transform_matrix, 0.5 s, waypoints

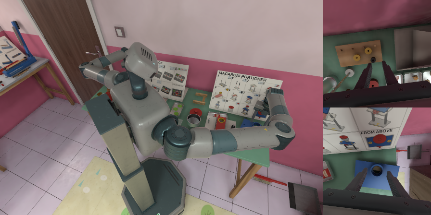R 755 -255 59, 0 0 -100, 34 -94 0, 69. L 288 722 84, 0 -2 -100, 57 -82 1, 36. Base. Camera -127 -495 987, 34 60 -73, 83 -56 -7
right matrix: 0.940 0.341 0.001 0.755 0.341 -0.940 -0.003 -0.255 0.000 0.003 -1.000 0.059; gripper: 0.069
left matrix: 0.820 0.573 -0.004 0.288 0.573 -0.820 -0.016 0.722 -0.013 0.011 -1.000 0.084; gripper: 0.036
base: 0.000 0.000 0.000

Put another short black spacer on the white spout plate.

right matrix: 0.940 0.341 0.001 0.754 0.341 -0.940 -0.003 -0.255 0.000 0.003 -1.000 0.059
left matrix: 0.819 0.573 -0.002 0.283 0.573 -0.819 -0.001 0.738 -0.002 0.000 -1.000 0.024
